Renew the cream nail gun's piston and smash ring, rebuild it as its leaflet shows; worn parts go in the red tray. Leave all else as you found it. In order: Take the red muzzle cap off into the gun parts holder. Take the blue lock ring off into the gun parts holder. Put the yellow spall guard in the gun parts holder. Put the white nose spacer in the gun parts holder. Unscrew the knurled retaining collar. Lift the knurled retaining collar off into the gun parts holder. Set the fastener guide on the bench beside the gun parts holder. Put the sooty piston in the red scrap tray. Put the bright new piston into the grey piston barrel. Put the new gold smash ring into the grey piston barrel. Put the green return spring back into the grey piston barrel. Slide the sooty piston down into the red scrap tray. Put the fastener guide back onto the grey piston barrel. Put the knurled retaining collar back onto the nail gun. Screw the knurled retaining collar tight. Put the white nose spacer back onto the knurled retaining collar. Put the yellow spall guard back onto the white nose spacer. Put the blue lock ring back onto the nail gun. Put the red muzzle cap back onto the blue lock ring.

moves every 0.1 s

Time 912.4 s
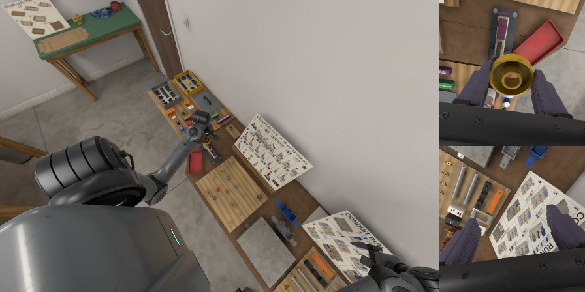C566 R630668205500600500521500598094e551642173 L482691342500600500420500439057e434651267

L513529456
L513529456
L513529456
L512529456
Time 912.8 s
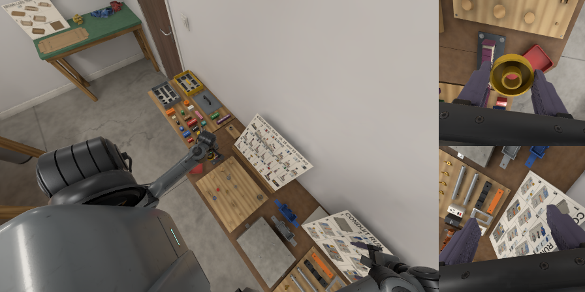C566 R630668205500600500521500598094e551642173 L488706320500600500421500439057e427649256

L512529457
L513528457
L513528456
L513529456
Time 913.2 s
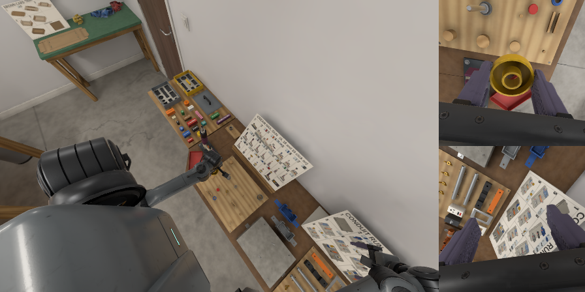C566 R630668205500600500521500598094e551642173 L494719301500600500421500439057e422648251

L512529456
L513528457
L513528456e502500496
L513528456
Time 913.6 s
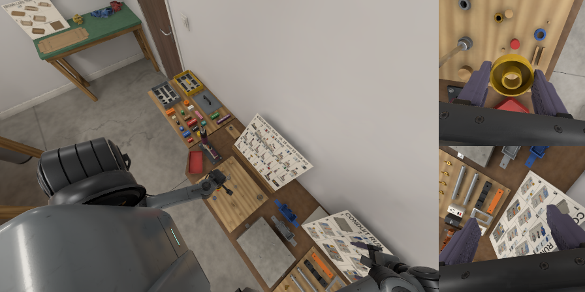C566 R630668205500600500521500598094e551642173 L499732281500600500420500439057e422647249

L512529457
L513530457
L512531459
L510531467
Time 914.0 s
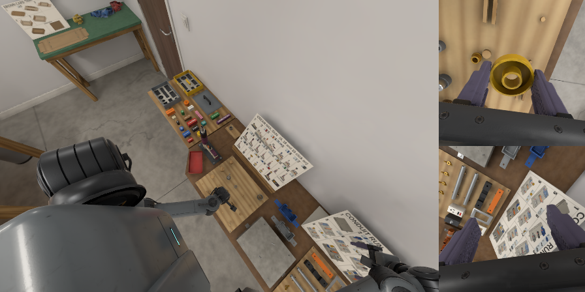C566 R630668205500600500521500598094e551642173 L504746263500600500420500439057e428648245

L507531476
L503526488
L501520496
L500514501e507501504
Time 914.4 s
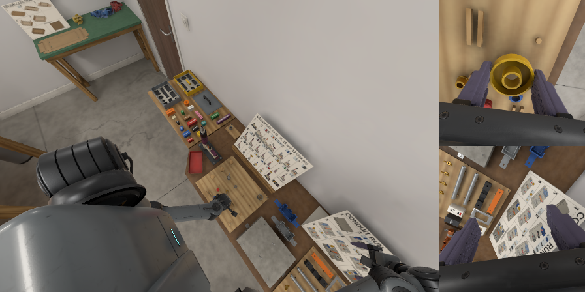C566 R630668205500600500521500598094e551642173 L506756258500600500421500439057e436648242

L500509501e504501504
L500504500e502501502
hold
L500500500
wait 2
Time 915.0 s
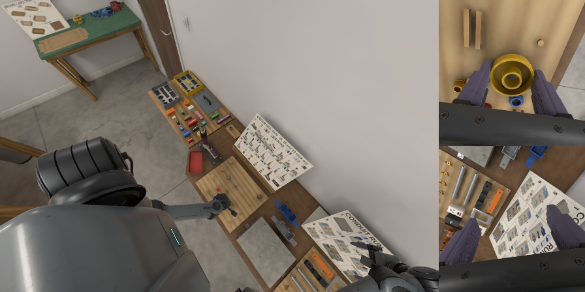C566 R630668205500600500521500598094e551642173 L506758258500600500420500439057e437648244

hold
L500504500
L500508500
L500508500
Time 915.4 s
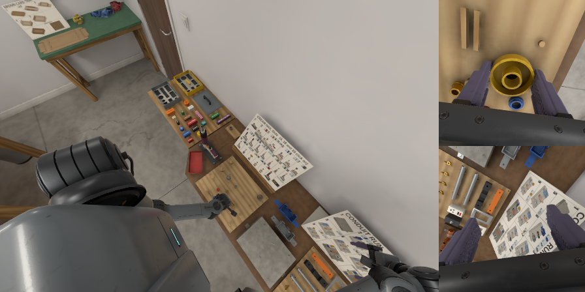C566 R630668205500600500521500598094e551642173 L506760258500600500420500439057e438648244

L500506500500500500511
hold
hold
hold
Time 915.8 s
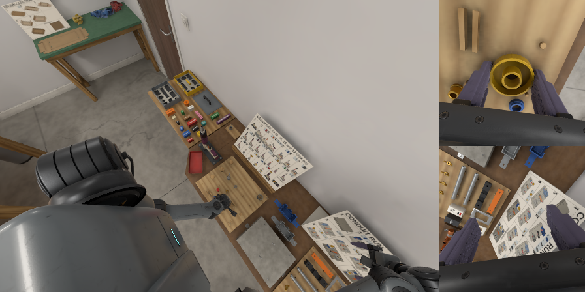C566 R630668205500600500521500598094e551642173 L506762258500600500420500439064e440648244

hold
hold
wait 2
L500495500
L500488500
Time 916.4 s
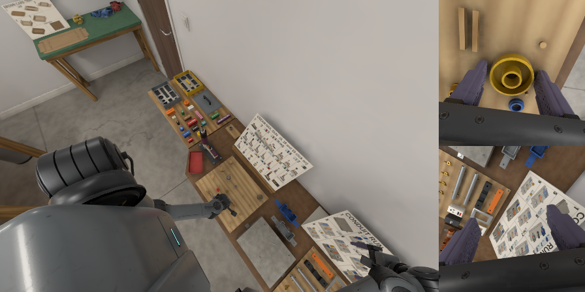C566 R630668205500600500521500598094e551642173 L506761258500600500420500439068e439648244

L500481500
L500475502500500500475
L497471509
L494469519
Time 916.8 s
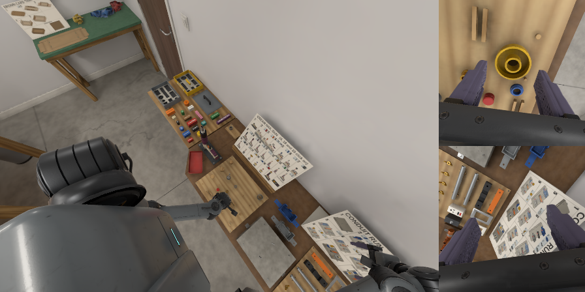C566 R630668205500600500521500598094e551642173 L506752259500600500421500439068e432648243

L491468531
L489468539
L488469544
L487471544
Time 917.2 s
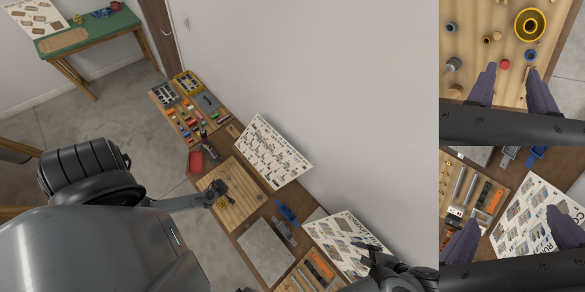C566 R630668205500600500521500598094e551642173 L502738273500600500421500439043e424647247

L487471545
L487471545
L487471545
L487471544
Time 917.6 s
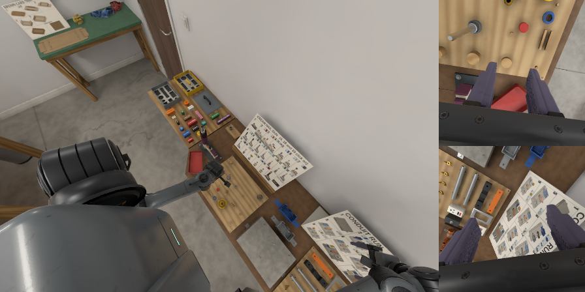C566 R630668205500600500521500598094e551642173 L495723295500600500420500439043e422647249

L488471544
L488471544
L488471544
L488471544
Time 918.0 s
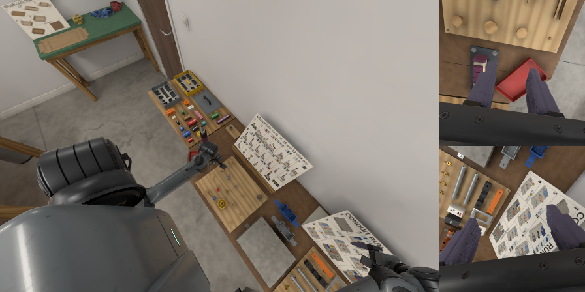C566 R630668205500600500521500598094e551642173 L490711312500600500420500439043e425649253

L487471543
L487470544e516504518
L487471544
L488471544
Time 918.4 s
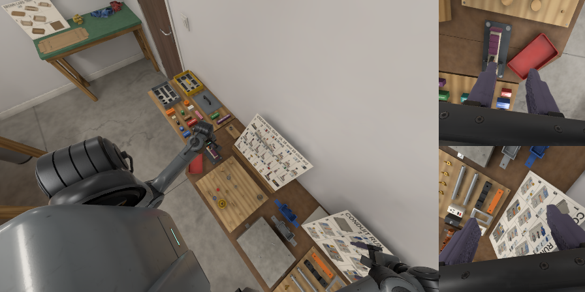C566 R630668205500600500521500598094e551642173 L484697334500600500420500439043e433651261

L487472545
L487474545
L487480544
L488488541
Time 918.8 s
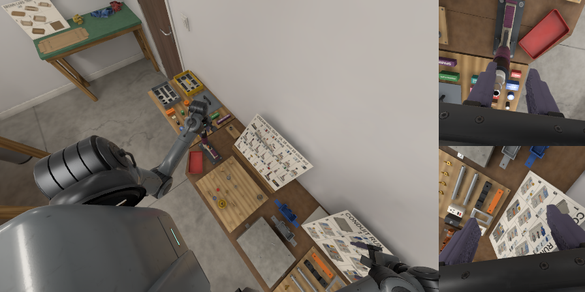C566 R630668205500600500521500598094e551642173 L478686354500600499420500439043e439650275

L491500532
L494511521
L497520510
L499525503
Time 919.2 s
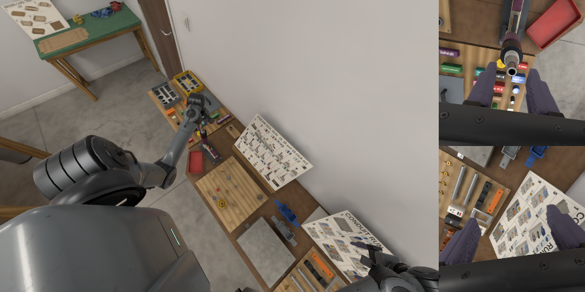C566 R630668205500600500521500598094e551642173 L475689364500600499420499439043e443649282

L500527500
L500526499
L500521500
L500515500501500500473
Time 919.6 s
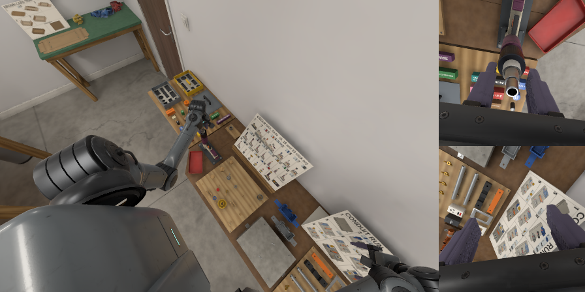C566 R630668205500600500521500598094e551642173 L475700364500600499420500439043e444650280

L500510500
L500507499
hold
hold
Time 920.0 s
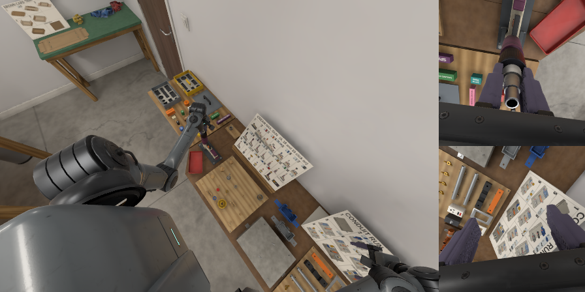C566 R630668205500600500521500598094e551642173 L475704364500600500420500439026e444650279

hold
hold
hold
L500494501
L500486501
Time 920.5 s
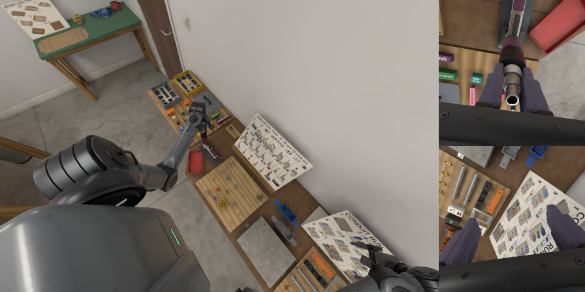C566 R630668205500600500521500598094e551642173 L475702364500600500420500439026e444650279

L500478500
L500473500
L500471500
L500471499
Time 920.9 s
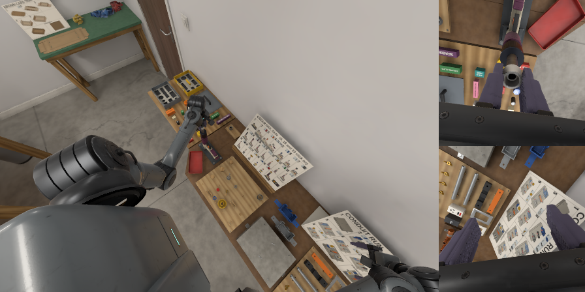C566 R630668205500600500521500598094e551642173 L475690364500600501420500439026e443650281

L502477493
L504485485
L507497474
L510508467
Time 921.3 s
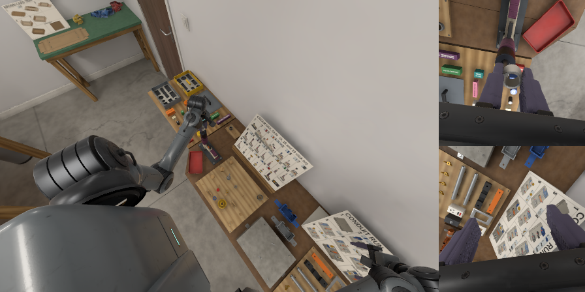C566 R630668205500600500521500598094e551642173 L478685356500600501420500439026e440650278

L511521462
L510530462
L510535463
L511536464
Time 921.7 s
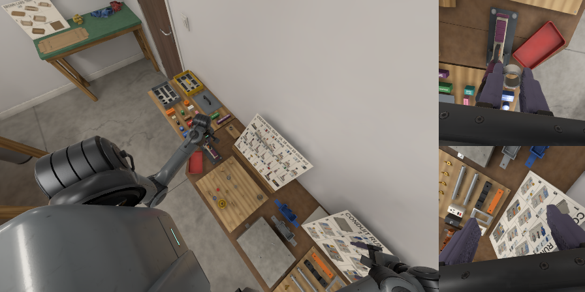C566 R630668205500600500521500598094e551642173 L482697341500600500421500439026e435651265

L510537464
L510537464
L510537465
L510536465
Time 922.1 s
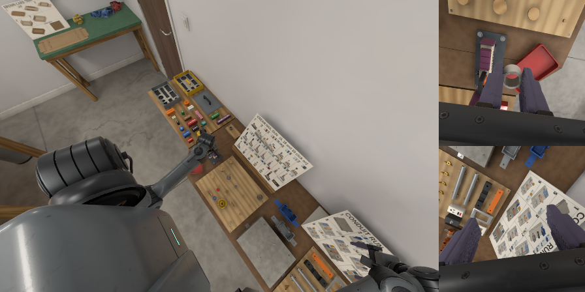C566 R630668205500600500521500598094e551642173 L486713325500600500421500439026e431650255

L510536465
L510537464
L510537464
L510536465
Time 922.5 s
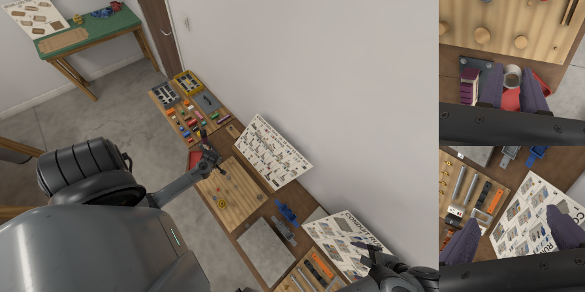C566 R630668205500600500521500598094e551642173 L491732308500600500421500439026e430649248

L509537465e505499490
L509538467e507499492
L508538473e511500495
L506535481
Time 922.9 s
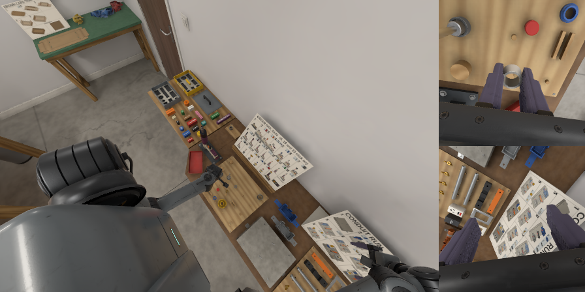C566 R630668205500600500521500598094e551642173 L495749294500600500420500439026e434648245

L503529490
L501521497
L500514500
L500509501
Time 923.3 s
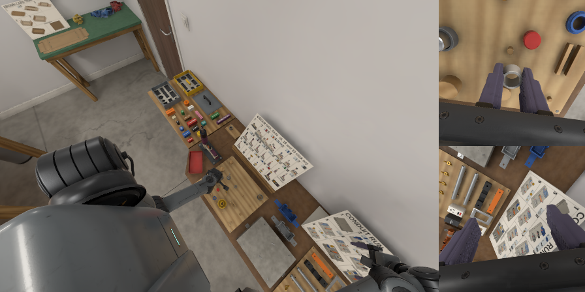C566 R630668205500600500521500598094e551642173 L495757293500600500420500439026e439649247

hold
L500501500
hold
hold
L500504500
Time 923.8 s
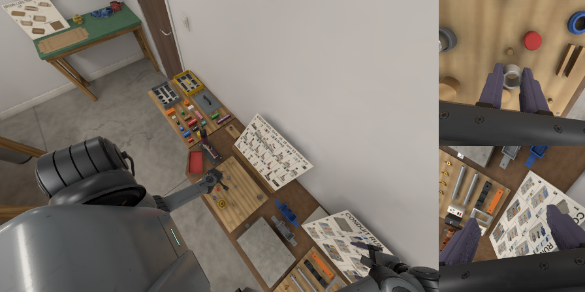C566 R630668205500600500521500598094e551642173 L495758293500600500420500439026e440649247

L500508500
L500508500
L500505501500500500513
L499503500
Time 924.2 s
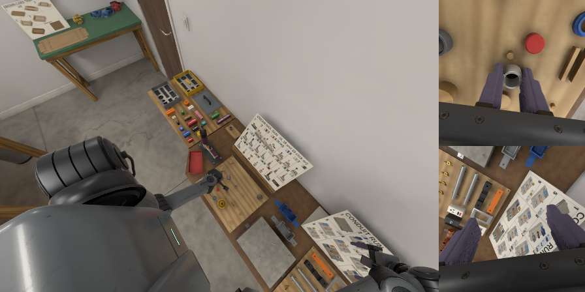C566 R630668205500600500521500598094e551642173 L495761293500600500420500439026e441649248

hold
hold
hold
hold
L500495500
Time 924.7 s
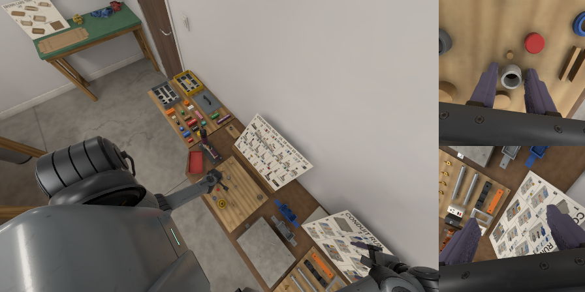C566 R630668205500600500521500598094e551642173 L495761293500600500420500439039e441649248

L500488500
L500481500
L500476501500500500519
L498470508500503500500
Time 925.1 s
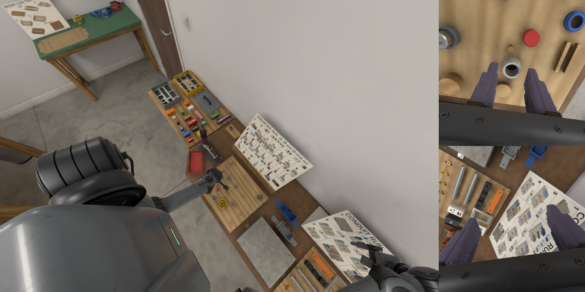C566 R630668205500600500521500598094e551642173 L495753293500600500420500439039e438649245

L495465517500506500500
L493462525500507500500
L492461531500507500500
L490462535500507500500
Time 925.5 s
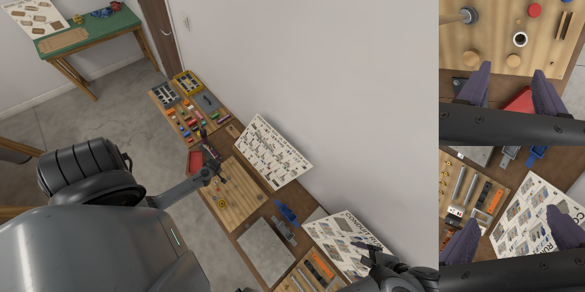C566 R630668205500600500521500598094e551642173 L492737303500600500415500447058e431648247

L490463536499507500500
L490463536499507500500
L491463536500506500500
L490463536500506501500
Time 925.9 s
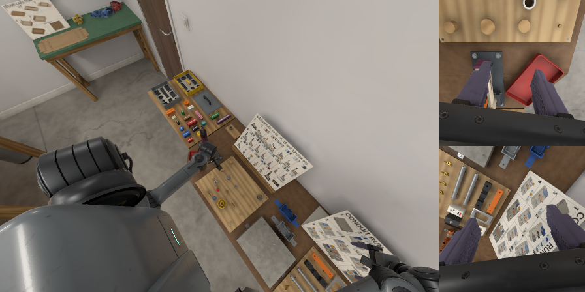C566 R630668205500600500521500598094e551642173 L488720319501600500410501456058e430649251

L490463536500507501500
L490463536500507500500
L490463536500507500500
L490463536500507500500
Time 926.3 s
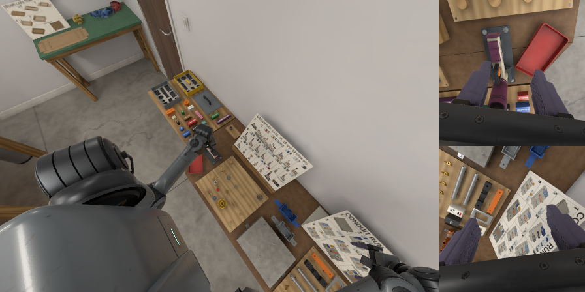C566 R630668205500600500521500598094e551642173 L483704335500600500406500466058e435651258

L491463536500506500500
L490464537500506501500e517501527
L489467538500507501500e517499530
L490476538500507500500
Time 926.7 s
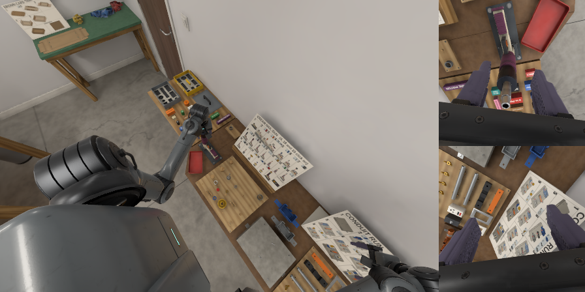C566 R630668205500600500521500598094e551642173 L479688351500600500403500476058e442651270

L490486536500507500500
L492500528500507500500
L495512519500506500500
L498523509
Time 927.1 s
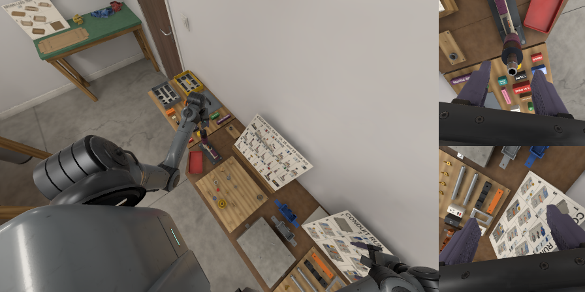C566 R630668205500600500521500598094e551642173 L476687364500600499401500486058e447650280

L499530503
L499534499501500500500
L500534499
L500530499
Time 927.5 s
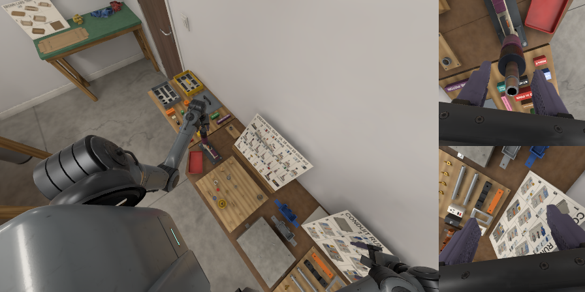C566 R630668205500600500521500598094e551642173 L475701364500600500401500487058e446650279

L500524500
L500517500
L500509500500504500500
L500504500500522500500
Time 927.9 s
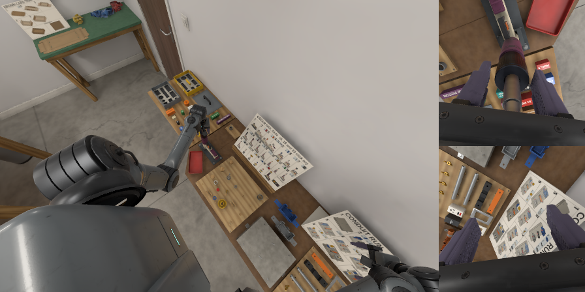C566 R630668205500600500521500598094e551642173 L475709364500600500401500490058e446650279

L500501501500542500500
L500500500500551500500
L500500500500552500500
L500500500500552500500
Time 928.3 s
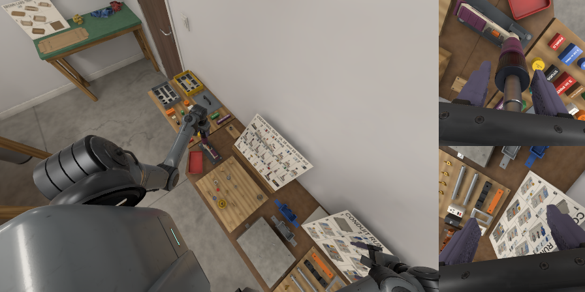C566 R630668205500600500521500598094e551642173 L475709364500600500413500549058e446650280

L500499501500552500500
L500499500500551500500
L500500500500551499500
L500501500500552499500
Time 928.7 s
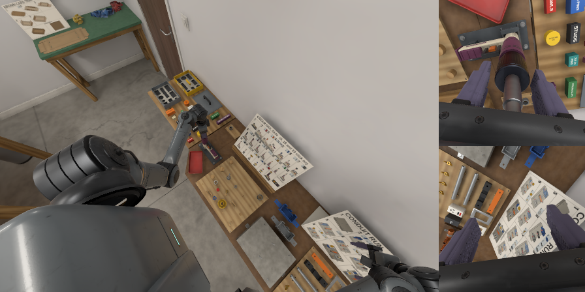C566 R630668205500600500521500598094e551642173 L475709364500600500484500599058e446649283

L500500500500552500500
L500500500500551500500
L500500501500548500500
L500500500499530500500
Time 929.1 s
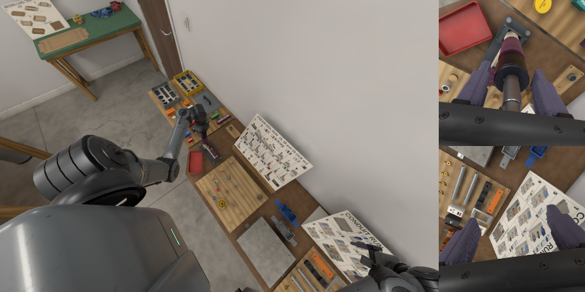C566 R630668205500600500521500598094e551642173 L475709364500600501558499581058e446648288

hold
hold
L500500500500499500476
hold
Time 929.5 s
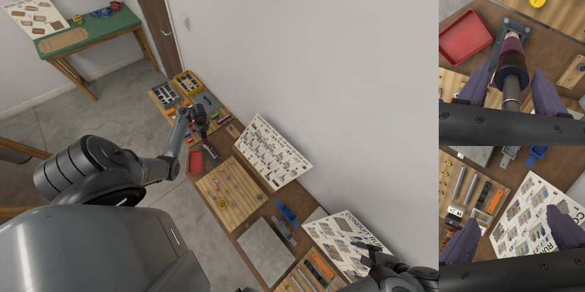C566 R630668205500600500521500598094e551642173 L475709364500600500565500576058e446648289

hold
hold
hold
hold
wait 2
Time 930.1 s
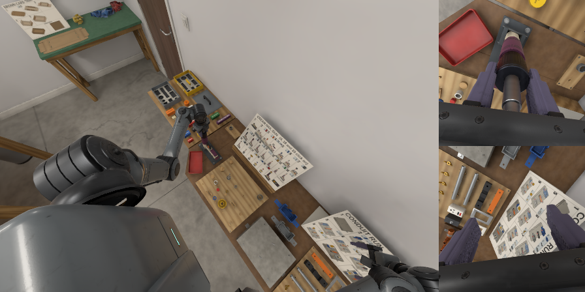C566 R630668205500600500521500598094e551642173 L475709364500600500565500576043e446648289

L500500500500478500500
L500500500500456500500
L500500500500449500500
L500500500500449500500
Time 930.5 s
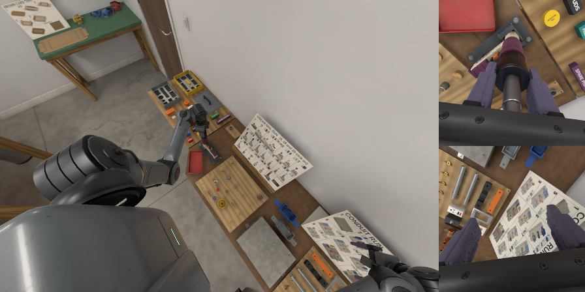C566 R630668205500600500521500598094e551642173 L475709364500600500509500600043e446649285

L500500500500449500500
L500500500500449500500
L500500500500449500500
L500500500500449500500
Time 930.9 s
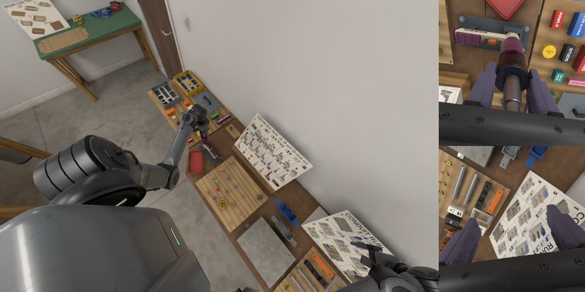C566 R630668205500600500521500598094e551642173 L475709364500600500435500576043e446650281

L500500500500450500500
L500500500500450500500
L500500500500449500500
L500500500500449500500
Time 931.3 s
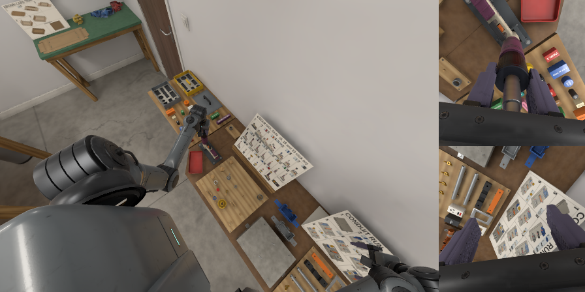C566 R630668205500600500521500598094e551642173 L475709364500600500400500508043e446650279

L500500500500449500500
L500500500499450500500
L500500500499450500500
L500500500500449500500
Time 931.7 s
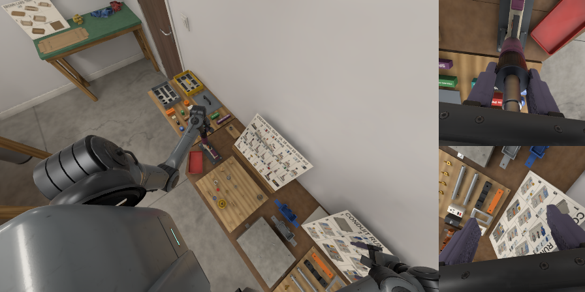C566 R630668205500600500521500598094e551642173 L475709364500600500423500436043e446650279

L500500500500449500500
L500500500500449500500
L500500500500449500500
L500500500500449500500
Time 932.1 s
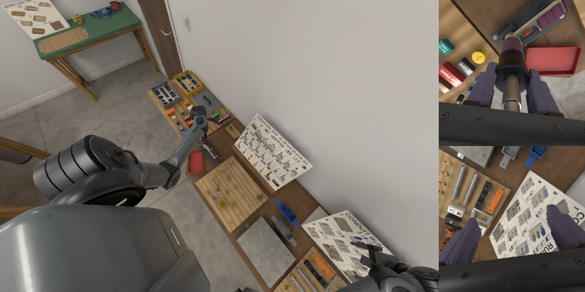C566 R630668205500600500521500598094e551642173 L475709364500600500482500402043e447649282

L500500500500450500500e503499506
L500500500500450500500
L500500500500449500500
L500500500500449500500
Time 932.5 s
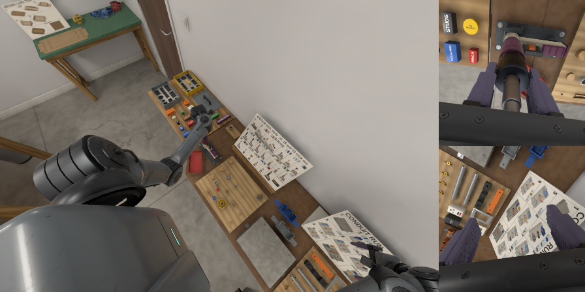C566 R630668205500600500521500598094e551642173 L475709364500600500564500424043e449648285

L500500500500449500500
L500500500500449500500e508497507
L500500500500449500500e504498503
L500500500500453500511e502499501
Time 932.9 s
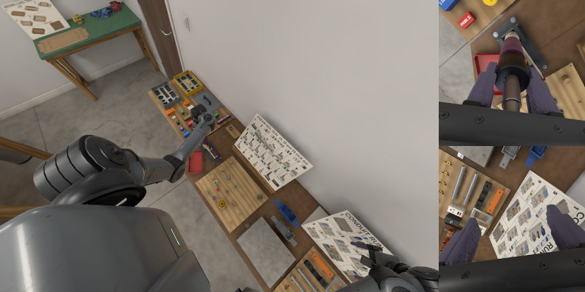C566 R630668205500600500521500598094e551642173 L475709364500600500600500491043e452647288

L500500500500471500500
L500500500500490500500
hold
hold
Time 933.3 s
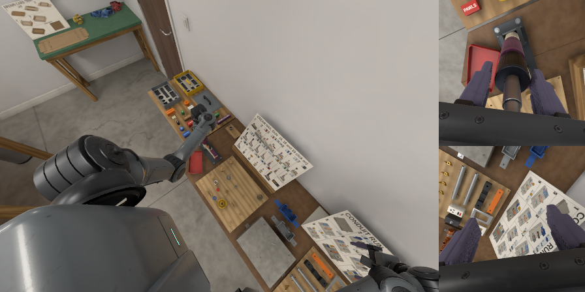C566 R630668205500600500521500598094e551642173 L475709364500600500600500508054e452647288

hold
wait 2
L500500500500523500500
L500500500500546500500
L500500500500553500500
